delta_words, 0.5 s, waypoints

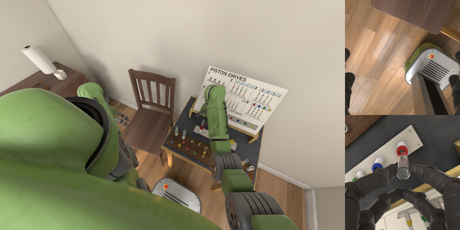R 212 678 409, 7 100 5, -48 -1 88, 10, tips 18 -11 146, 18 14 146, -18 4 147, -18 -6 146. L -338 638 364, 0 100 0, 100 0 4, 126, tips 18 74 147, 18 -74 147, -18 -74 147, -18 74 147. Base. Camera 822, 0 84 55, 100 0 0

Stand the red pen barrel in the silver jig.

R right 7 up 1 away 5 tipnear 3 tipleft 4 close 10t500511495i500484493m500482491r500517491 L right 0 B500500500
